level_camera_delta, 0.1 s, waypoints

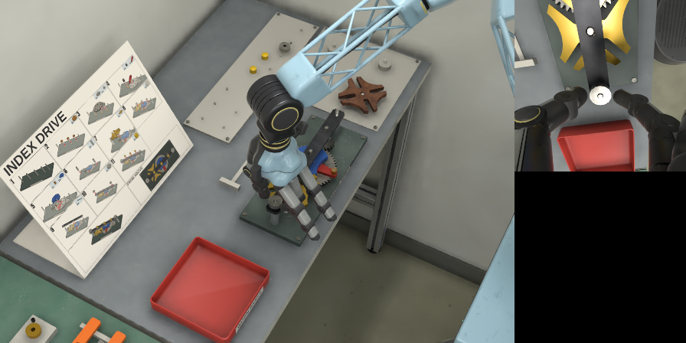R 39 1286 976, 2 100 -1, 76 -2 -65, 34, tips 0 -29 176, 30 121 160, 0 28 178, -30 125 157. Base. Camera 1371, 0 78 63, 100 0 0

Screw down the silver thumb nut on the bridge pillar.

R499501500500502500477t500507500i500504496m500493500r500500500 B500500500
